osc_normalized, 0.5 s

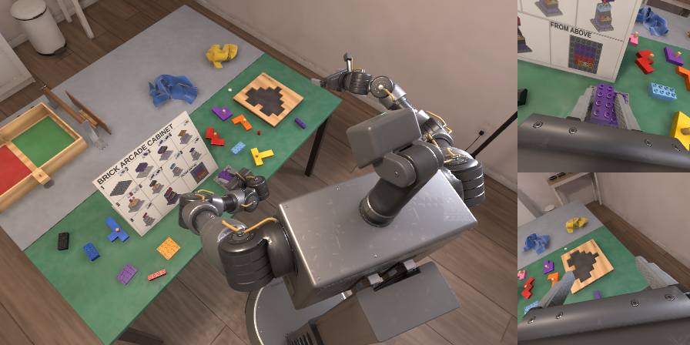R 744 -320 285, 81 12 -57, 14 -99 0, 110. L 565 177 50, 72 40 -56, 49 -87 1, 41. Base. Camera -110 324 1297, 45 -20 -87, -35 -94 3

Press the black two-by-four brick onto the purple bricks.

[0.000, 0.000, 0.000, 0.000, 0.000, 0.000, -1.00, -0.004, 0.021, 0.050, 0.000, 0.000, 0.000, 0.26, 0.000, 0.000, 0.000]
